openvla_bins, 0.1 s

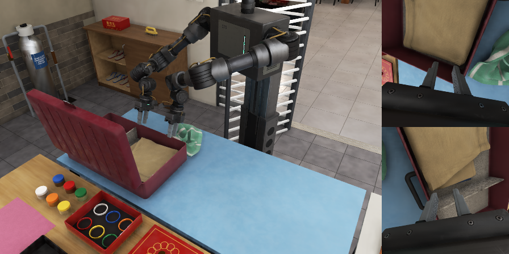R -268 -28 1668, -19 94 29, -54 15 -83, 33. L -97 38 1563, -19 94 29, 53 -15 83, 31. Base. Camera 1104, -3 -81 -58

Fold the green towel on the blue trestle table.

139 124 134 128 131 131 85 136 127 131 133 124 132 71 128 128 128
